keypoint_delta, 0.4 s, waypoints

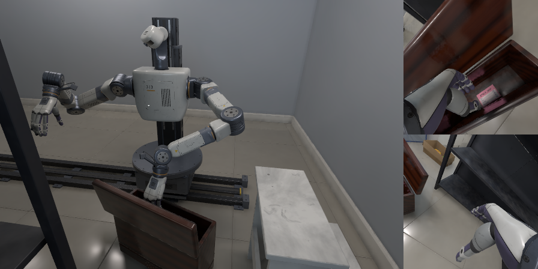R -664 399 911, 0 100 0, -6 0 -100, 96, tips 15 -12 123, 21 106 124, 4 106 125, -13 107 122, -28 104 102. L -178 657 730, 15 95 26, 46 -30 83, 28, tips 15 -25 124, 21 -68 126, 4 -69 126, -13 -69 121, -27 -71 109. Base. Camera 983, 1 42 91, 100 -2 0

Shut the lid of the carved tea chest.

R500500500 L495399496483517470477502459t500500500i500500500m500500500r500500500l500500500 B500500500
